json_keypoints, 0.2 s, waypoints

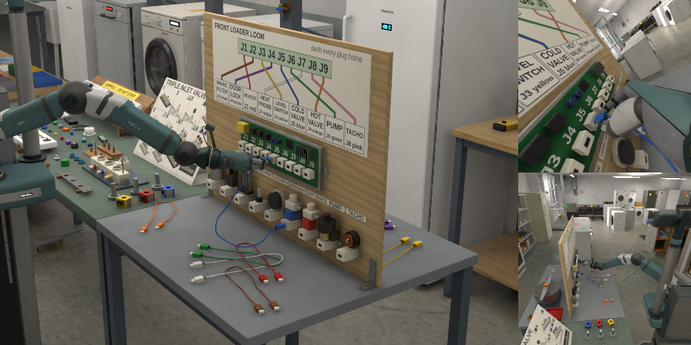R 459 755 258, -13 98 -16, 99 12 -7, 2, tips 12 36 123, 16 61 125, 7 45 63. Base. Camera 2444 -244 995, -85 42 -33, 44 90 -1
{"arm": {"points": [474.5, 637.7, 276.6, 448.1, 753.8, 258.4, 469.9, 756.5, 256.8], "thumb": [11.7, 36.0, 123.4], "index": [15.6, 61.4, 125.4], "middle": [6.9, 44.6, 63.1]}, "base": [0.0, 0.0, 0.000]}

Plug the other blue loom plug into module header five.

{"arm": {"points": [470.2, 650.2, 276.8, 444.1, 766.5, 259.3, 463.9, 769.0, 257.9], "thumb": [19.4, 71.6, 104.8], "index": [23.4, 22.3, 103.3], "middle": [6.9, 44.0, 63.5]}}
